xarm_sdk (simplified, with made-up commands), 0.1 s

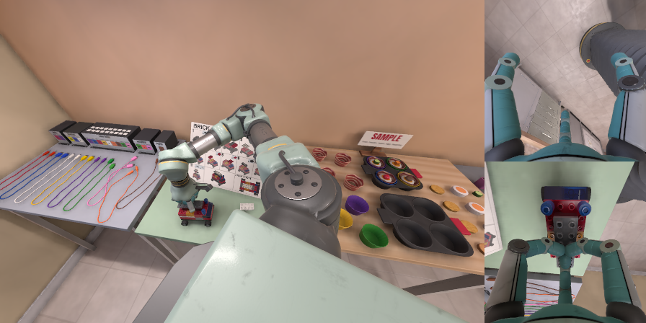R 399 -268 101, 2 0 -100, 5 100 0, 1, tips 0 -9 128, 7 4 128, -7 4 128. L 268 410 379, 0 0 -100, 25 -97 0, 142, tips 0 82 147, 71 -41 147, -71 -41 147. Base. Head -62 45. Camera 59 -69 677, 33 -62 -71, -88 -47 0
right.set_servo_cartesian([398.7, -268.0, 100.9, 179.8, 1.2, 176.9])
right.set_gripper_position(6)
right.move_thumb(0.0, -9.3, 127.7)
right.move_index(6.8, 4.1, 127.5)
right.move_middle(-7.2, 4.1, 128.1)
left.set_servo_cartesian([267.8, 410.1, 378.5, -179.9, 0.0, 14.8])
left.set_gripper_position(850)
left.move_thumb(0.0, 82.0, 146.6)
left.move_index(71.1, -41.0, 146.5)
left.move_middle(-71.1, -41.0, 146.5)
base.move(0.0, 0.0, 0.0)
head.move(-62.0, 45.1)

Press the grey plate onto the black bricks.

right.set_servo_cartesian([394.9, -269.3, 84.8, 179.9, 0.4, 176.9])
right.set_gripper_position(0)
right.move_thumb(0.0, -6.1, 128.6)
right.move_index(1.9, 0.6, 126.4)
right.move_middle(-1.2, 0.6, 126.0)
left.set_servo_cartesian([268.9, 409.3, 378.9, -179.9, 0.0, 14.8])
